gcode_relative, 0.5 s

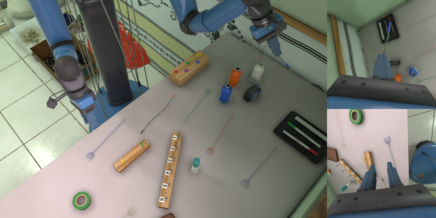R 441 -234 172, 32 -2 -95, -91 -27 -31, 30. L 582 418 331, 45 35 -82, -16 -87 -46, 0. Base. Camera 991 -219 995, -49 24 -84, 47 88 -1

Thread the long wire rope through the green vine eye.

T1 G91 G1 X0.6 Y0.0 Z0.1
T2 G91 G1 X0.0 Y0.0 Z0.0 A0.0 B0.0 C0.0 S0.1
M100 (base) -8.9 -129.8 0.0
